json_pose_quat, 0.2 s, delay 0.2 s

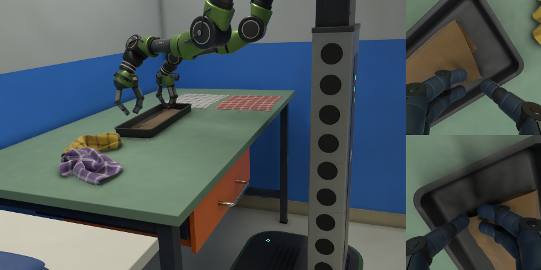R 625 -164 841, 0 1 -100, -98 20 0, 10, tips 0 -14 144, 12 13 146, -12 13 146. L 597 151 888, -7 -2 -100, 57 82 -5, 16, tips 0 17 145, 12 -16 146, -12 -16 147. Base. Camera -269 1350 1204, 41 -87 -28, -91 -42 -5
{"right": {"position": [0.625, -0.164, 0.841], "rotation": [0.003, -0.633, 0.774, 0.002], "gripper": 0.010, "thumb": [0.000, -0.014, 0.144], "index": [0.012, 0.013, 0.146], "middle": [-0.012, 0.013, 0.146]}, "left": {"position": [0.597, 0.151, 0.888], "rotation": [0.031, -0.302, -0.953, 0.019], "gripper": 0.016, "thumb": [0.000, 0.017, 0.145], "index": [0.012, -0.016, 0.146], "middle": [-0.012, -0.016, 0.147]}, "base": [0.000, 0.000, 0.000]}

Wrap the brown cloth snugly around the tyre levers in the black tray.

{"right": {"position": [0.622, -0.170, 0.854], "rotation": [0.011, -0.633, 0.773, 0.025], "gripper": 0.021, "thumb": [0.000, -0.020, 0.146], "index": [0.012, 0.018, 0.147], "middle": [-0.012, 0.018, 0.147]}, "left": {"position": [0.591, 0.157, 0.890], "rotation": [0.023, -0.397, -0.917, 0.040], "index": [0.012, -0.017, 0.147]}}
